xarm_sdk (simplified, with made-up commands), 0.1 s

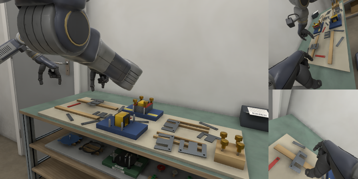R 564 88 115, 0 0 -100, 100 2 0, 46, tips 15 5 124, 15 89 125, 6 44 74, -10 40 66, -21 39 60. L 427 288 137, 0 0 -100, -65 76 0, 49, tips 15 -3 124, 15 -91 125, 6 -43 74, -10 -40 66, -21 -39 60. Base. Camera -162 -511 329, 86 45 -23, 47 -88 4
right.set_servo_cartesian([564.1, 87.5, 114.5, 179.8, 0.0, 90.9])
right.set_gripper_position(408)
right.move_thumb(15.0, 5.1, 124.4)
right.move_index(15.5, 88.7, 125.0)
right.move_middle(6.0, 43.7, 74.0)
right.move_ring(-9.9, 39.9, 66.3)
right.move_little(-21.4, 39.2, 59.8)
left.set_servo_cartesian([426.9, 288.5, 136.8, -179.8, -0.1, -139.8])
left.set_gripper_position(433)
left.move_thumb(15.2, -3.2, 124.3)
left.move_index(15.3, -90.8, 125.4)
left.move_middle(6.5, -43.3, 74.1)
left.move_ring(-9.7, -40.2, 66.4)
left.move_little(-21.3, -38.7, 59.7)
base.move(0.0, 0.0, 0.0)

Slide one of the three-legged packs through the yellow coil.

right.set_servo_cartesian([564.2, 90.5, 111.8, 179.8, -0.1, 90.9])
right.set_gripper_position(409)
right.move_thumb(15.0, 5.0, 124.4)
right.move_index(15.5, 88.7, 124.9)
right.move_middle(6.0, 43.7, 74.1)
right.move_little(-20.8, 39.5, 59.6)
left.set_servo_cartesian([426.9, 288.3, 136.8, -179.8, -0.1, -139.8])
left.set_gripper_position(436)
left.move_thumb(15.1, -2.8, 125.0)
left.move_index(15.2, -90.6, 125.4)
left.move_middle(6.5, -43.3, 74.2)
left.move_ring(-9.8, -39.9, 65.6)
left.move_little(-21.1, -38.6, 59.7)
base.move(0.0, -0.1, 0.0)
